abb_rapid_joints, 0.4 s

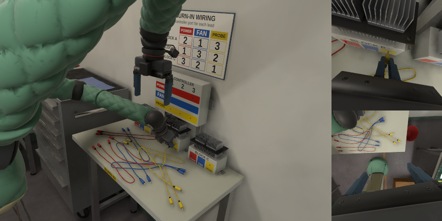R joints -18 136 34 132 128 -67 44, 530 -233 1220, 0 0 -100, 20 -98 0, 110. L joints 70 24 -87 100 -143 81 -99, 826 -48 845, 56 1 -83, 1 -100 0, 11. Torso joints 678. Base. Camera 69 -782 1476, 64 66 -39, 74 -67 6
T_ROB_R: MoveAbsJ [-18.2,136.4,33.6,131.9,128.4,-67.1,43.9], vmax, fine, tool0;
T_ROB_R: g_MoveTo 110.0;
T_ROB_L: MoveAbsJ [69.9,23.9,-87.3,100.4,-143.4,81.1,-99.4], vmax, fine, tool0;
T_ROB_L: g_MoveTo 10.5;
Set_torso [677.9];
Set_base [0.0,0.0,0.0];

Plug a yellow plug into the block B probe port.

T_ROB_R: MoveAbsJ [-18.3,136.5,33.6,131.8,128.5,-67.1,43.8], vmax, fine, tool0;
T_ROB_L: MoveAbsJ [69.7,23.4,-86.6,98.1,-143.3,80.0,-101.1], vmax, fine, tool0;
T_ROB_L: g_MoveTo 0.0;
Set_base [0.1,-0.1,0.0];
